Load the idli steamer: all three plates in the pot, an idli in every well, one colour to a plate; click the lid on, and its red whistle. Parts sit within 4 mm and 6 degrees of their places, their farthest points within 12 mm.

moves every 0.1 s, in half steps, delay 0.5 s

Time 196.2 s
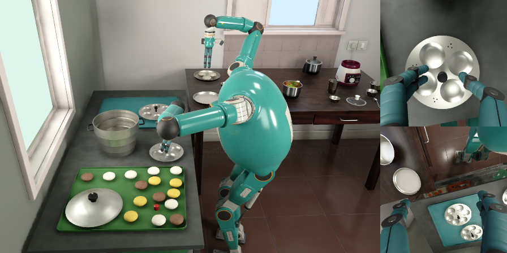C530 R529672745501600500485500401126t500425646i512574647m488574647e597630769 L472742626474597504515500599063t500540646i512461647m488460646e480672550

L477460436502478492500
L470474418502472492500
L466488407502468490500e561468436
L465498404502468490500e560478442
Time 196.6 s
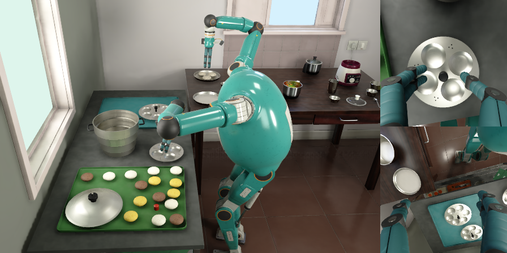C530 R529672745501600500485500401126t500425646i512574647m488574647e597630769 L472738625474597504514500599064t500541646i512460646m488460647e482669548

L467506405502468490500e555488453
L468512403502468490500e552490460
L465508406502468490500e547486467
L467512405501468489500
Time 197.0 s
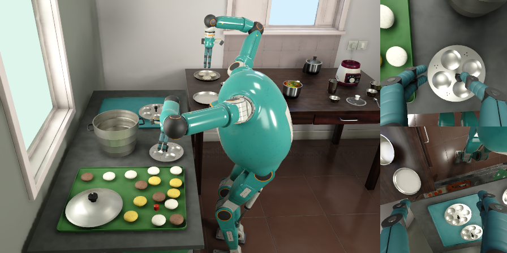C530 R529672745501600500485500401126t500425646i512574647m488574647e597630769 L466731609480598501496498600064t500541646i512460646m488460647e493661534

L467512410500470491500
L468514412502470492500
L472514418502472492500
L474516424502474492500
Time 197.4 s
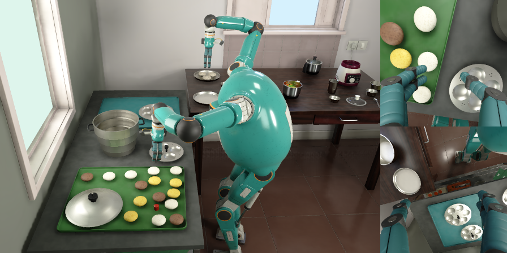C530 R529671745501600500485500401126t500425646i512574647m488574647e597630769 L459732588488599500471497596064t500541646i512460646m488460647e505659524

L478520439501480494500
L486520460500486496500
L493516481
L497508492500498500500
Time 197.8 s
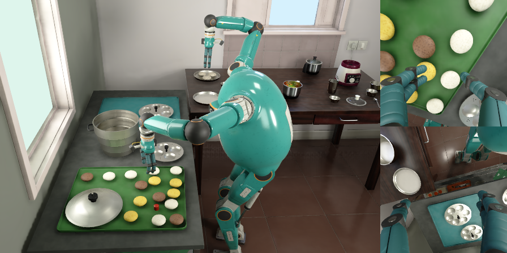C530 R529672745501600500485500401126t500425646i512574647m488574647e597630769 L452735568495600499450498586064t500541646i512460646m488460647e510658521

hold
hold
hold
L502512501
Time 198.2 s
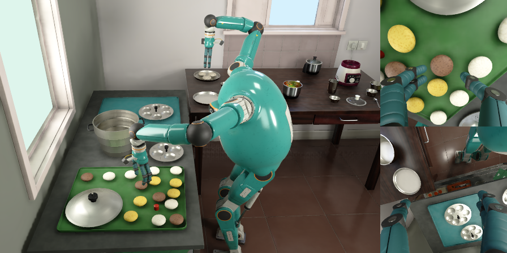C530 R529672745501600500485500401126t500425646i512574647m488574647e597630769 L448739556500600500438500579064t500541646i512460646m488460647e510660521

L502526501
L503532499
L501526498
L501516498
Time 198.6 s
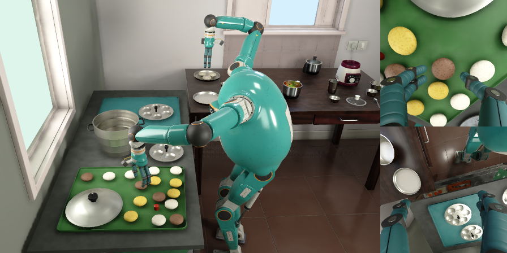C530 R529672745501600500485500401126t500425646i512574647m488574647e597630769 L447740556500600500438500579064t500541646i512460646m488460647e510660521

L500506500
hold
hold
Lt500496500i500504500m500504500
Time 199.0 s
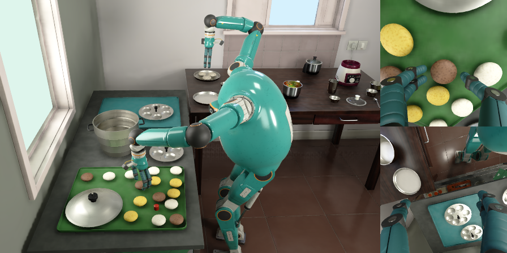C530 R529672745501600500485500401126t500425646i512574647m488574647e597630769 L448746556500600500438500579064t500541646i512460646m488460647e509662521

Lt500489500i500511500m500511500
Lt500496500i500503500m500503500
Lt500498500i500502500m500502500
Lt500499500i500501500m500501500
Lt500495499i500504500m500504499
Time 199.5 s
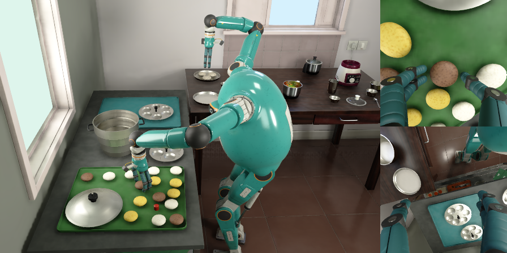C530 R529672745501600500485500401126t500425646i512574647m488574647e597630769 L448747556500600500438500579063t500541646i512460646m488460647e509662521

Lt500496500i500503500m500504500
Lt500499500i500501500m500501500
Lt500497500i500502500m500502500
Lt500497499
L500498500t500496499i500503499m500503499
L502486505500498500500i500504499
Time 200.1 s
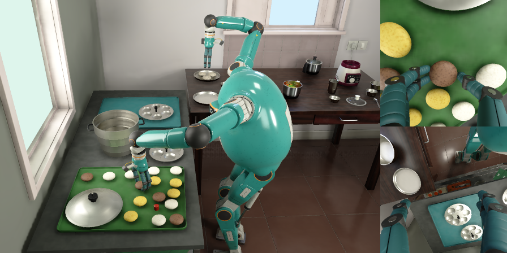C530 R529672745501600500485500401126t500425646i512574647m488574647e597630769 L448747556500600500438500579049t500533646i512467647m488468647e509662521

L506472511
L514462531500496500500i500503500m500502500
L526462554500492500500
L535470572500488500500e493486506
L541480583500486500500
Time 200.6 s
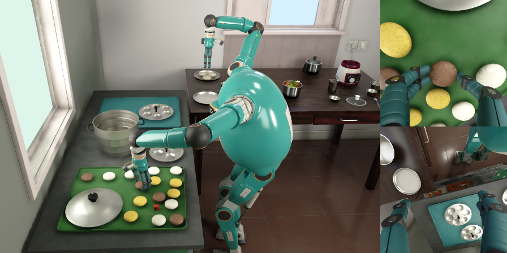C530 R529672745501600500485500401126t500425646i512574647m488574647e597630769 L448745556500600500438500578047t500532645i512467646m488468646e509662521

L542488588500486500500
L543492587500486500500
L544496589501486498500
L542498588501486498500
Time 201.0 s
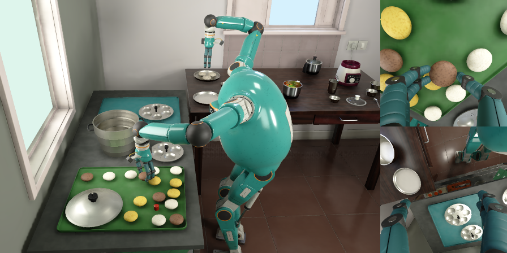C530 R529672745501600500485500401126t500425646i512574647m488574647e597630769 L453738567500600500433500574047t500532645i512467647m488468646e509659521

L542498590500484500500e452508537
L543498587500484500500
L540498580500486500500
L534498569501490498500
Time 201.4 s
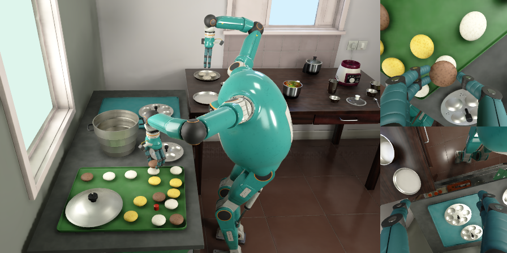C530 R529672745501600500485500401126t500425646i512574647m488574647e597630769 L463736586500600500426500567047t500532645i512467647m488468647e503660525

L525498551501492498500
L517500534502494501500
L508500517
hold
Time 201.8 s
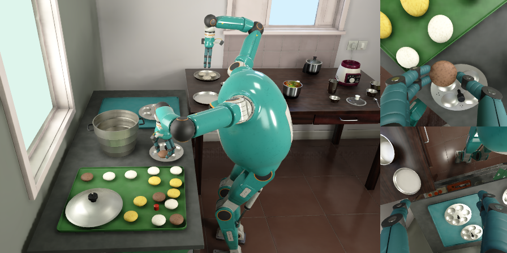C530 R529672745501600500485500401126t500425646i512574647m488574647e597630769 L473735605500600499419500558047t500532645i512467647m488468647e492663535

L500500500501500498500
hold
hold
L501510498
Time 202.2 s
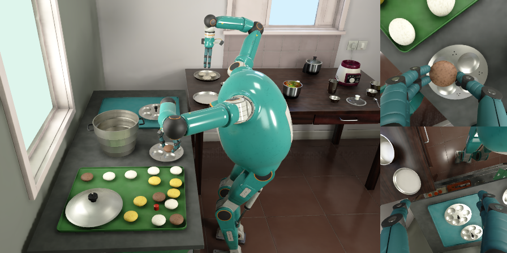C530 R529672745501600500485500401126t500425646i512574647m488574647e597630769 L477735614499600500416500555047t500532645i512467647m488468647e487665540

L501524498
L502538501
L501542503
L502538501e494514508
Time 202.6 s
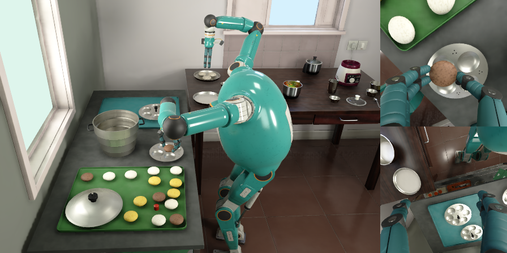C530 R529672745501600500485500401126t500425646i512574647m488574647e597630769 L477735614500600500416500555047t500532645i512467647m488468647e487665540

L502526501499500502500
L502512501
hold
hold
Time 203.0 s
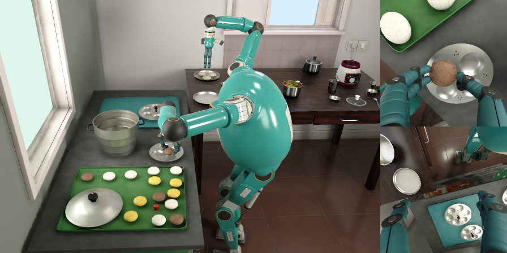C530 R529672745501600500485500401126t500425646i512574647m488574647e597630769 L477742614500600500416500555047t500532645i512467647m488468647e486669541

Lt500498500i500502500m500501500
Lt500501500i500501500m500501500
Lt500502500i500498500m500498500
Lt500503500i500497500m500497500
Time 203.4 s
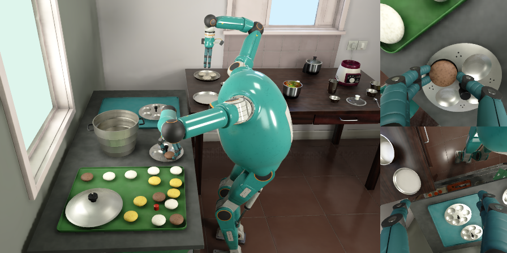C530 R529672745501600500485500401126t500425646i512574647m488574647e597630769 L477746614500600500416500555048t500533645i512467647m488468647e486670541

Lt500503500i500496500m500496500
Lt500503500
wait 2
L500494496m500499500
L501480489498496499500
L502468472496490498500
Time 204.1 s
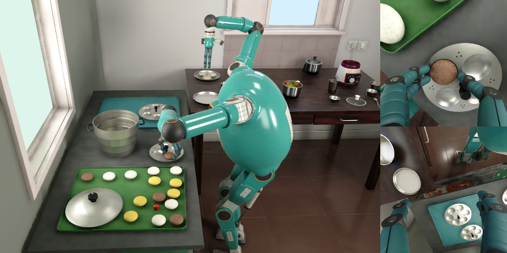C530 R529672745501600500485500401126t500425646i512574647m488574647e597630769 L477746614500600500416500555054t500536646i512464647m488465647e486670541

L506466445495482497500
L509470420493474497500
L510480408492468498500
L511488401490466498500
L512494399490466498500
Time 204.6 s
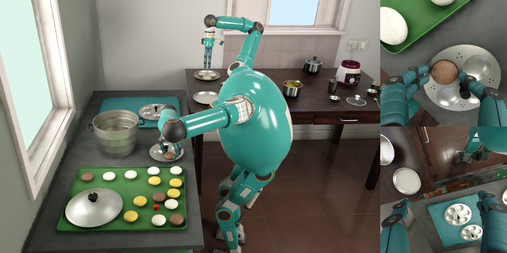C530 R529672745501600500485500401126t500425646i512574647m488574647e597630769 L477743612500600499415501553056t500537645i512463647m488464647e488667539

L512498399490466498500
L509498400491466496500
L509498400489466495500
L512498399488466497500
